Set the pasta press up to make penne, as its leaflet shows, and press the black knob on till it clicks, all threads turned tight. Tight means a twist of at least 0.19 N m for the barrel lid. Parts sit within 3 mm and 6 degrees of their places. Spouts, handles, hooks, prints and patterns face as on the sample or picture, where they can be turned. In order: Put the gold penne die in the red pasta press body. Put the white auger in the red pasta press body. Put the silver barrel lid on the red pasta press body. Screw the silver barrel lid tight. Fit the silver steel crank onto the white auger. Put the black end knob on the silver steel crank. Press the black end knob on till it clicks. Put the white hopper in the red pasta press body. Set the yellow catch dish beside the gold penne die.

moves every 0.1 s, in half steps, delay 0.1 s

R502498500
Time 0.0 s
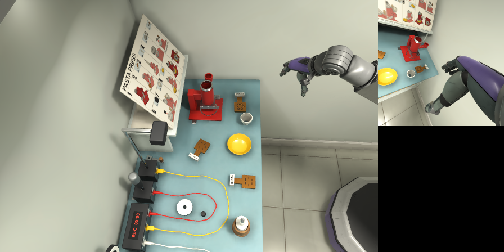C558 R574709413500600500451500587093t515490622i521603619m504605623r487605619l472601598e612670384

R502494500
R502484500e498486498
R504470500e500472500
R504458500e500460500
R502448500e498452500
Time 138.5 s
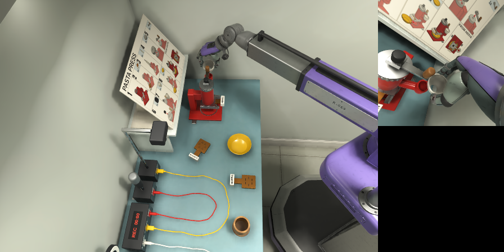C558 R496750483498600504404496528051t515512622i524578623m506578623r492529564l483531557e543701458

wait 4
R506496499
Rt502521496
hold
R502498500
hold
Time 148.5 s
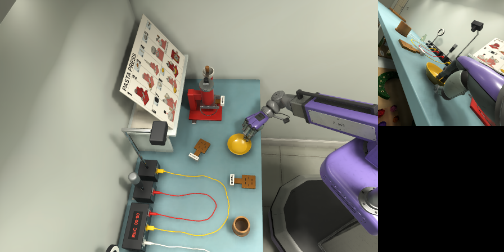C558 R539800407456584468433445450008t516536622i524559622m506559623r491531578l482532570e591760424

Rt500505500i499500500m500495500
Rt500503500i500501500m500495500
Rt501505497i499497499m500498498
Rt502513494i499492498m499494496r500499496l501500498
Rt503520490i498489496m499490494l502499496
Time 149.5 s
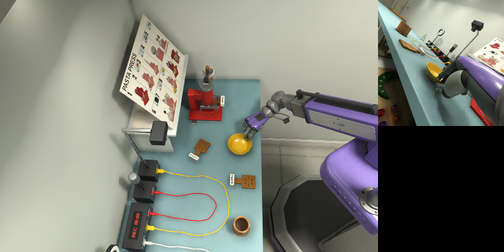C558 R539800407456584468433445450000t515541621i524555621m506555622r492530572l483530563e591760424

R496466498500502500500r500499496l501500497
R477454492502510500500r500499496l501500497
R456454485504520498500r500499496
R433458477506528495500
R419464475508534495500r500500497l500501499
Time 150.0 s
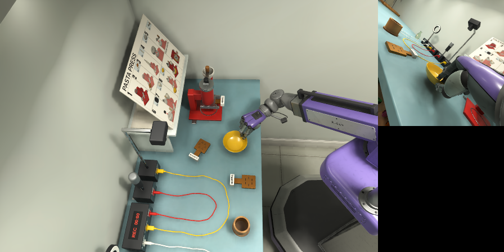C558 R532791405455585474427448455000t515541622i523555621m506555622r492528567l484530558e589752419

R413466473508536495500
R413466475506538495500
R415464479504538496500r500500497
R422464486504538496500
R429462494500538498500
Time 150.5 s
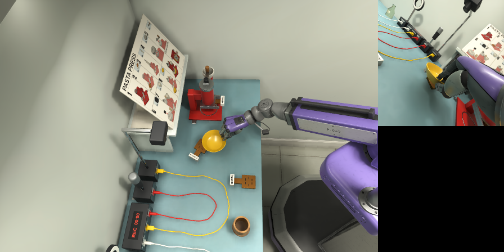C558 R509783400456589492413455479000t515541622i523555621m506555622r492528565l483531557e576741402

R434460501498538498500
R439456509496538500500
R443454514496538502500
R450456520494538505500
R454456523495538507500
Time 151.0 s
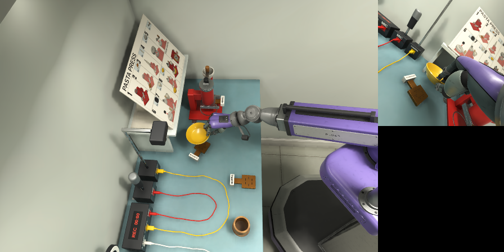C558 R493773402457590505410457510000t515541622i523555621m506555622r492528565l483531557e563732391

R464462524497534506500
R474470519497530506500
R482478516497528506500
R489486513499528506500
R493492513500526504500
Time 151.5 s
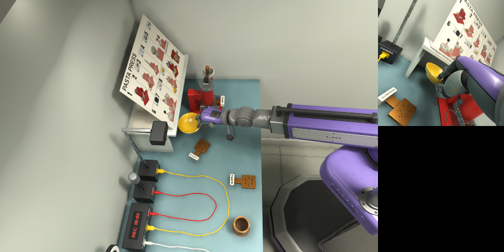C558 R485765407456589513419454537000t515541622i523555621m506555622r492528565l483531557e554727386

R495498513500528504500
R498502514500534504500
R499506512502538504500
R503510510502538504500
R505516508502538504500
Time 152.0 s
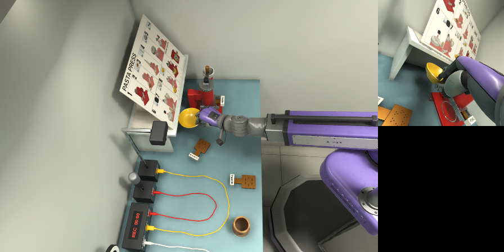C558 R484766411459588525432452556000t515541622i523555621m506555622r492528565l483531557e549729379

R509518507504538502500
R511522505504538502500
R513526505504538500500
R513530505504538500500
R514532502504538500500t502518491i498490496r500501498
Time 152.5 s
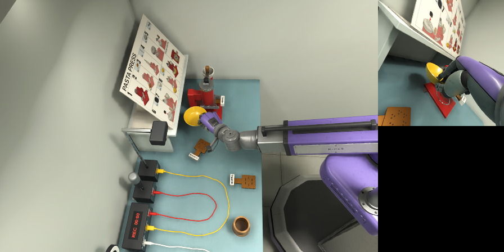C558 R486773413470586541458449575000t515541622i523555621m506555622r492528565l483531557e541735370

R516534502504538498500
R516534502502538498500
R518536500502538496500
R518538500502538496500
R520540502502538496500
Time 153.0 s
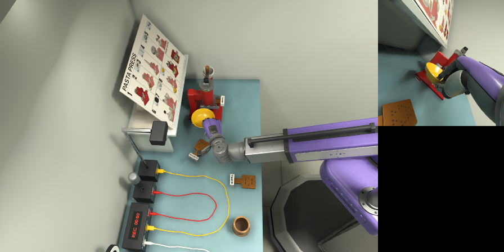C558 R491782414487585551485447583000t514541621i523554621m506555622r492529564l483531557e530744364

R520540502502538496500
R520538500502534496500
R516530500502528496500
R510520501500518496500
R506508499500508498500
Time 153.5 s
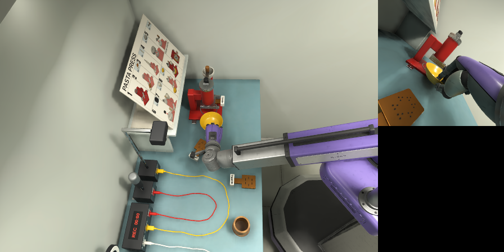C558 R496791414504584554508445583000t514541621i523554621m506555622r492529564l483531557e519754361

hold
hold
hold
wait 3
R500502514504500500500
R497508528506500501500
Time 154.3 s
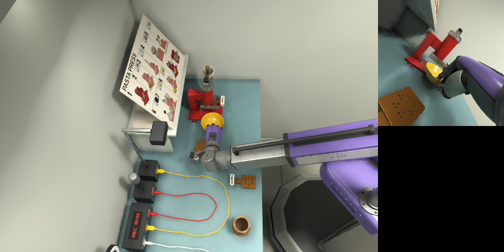C558 R496792414506584554509445583000t514541621i523554621m506555622r492529564l483531557e518755361

R494512541508500501500
R493514547510500501500
R493512549510500501500
R495510551508500501500
R495504549
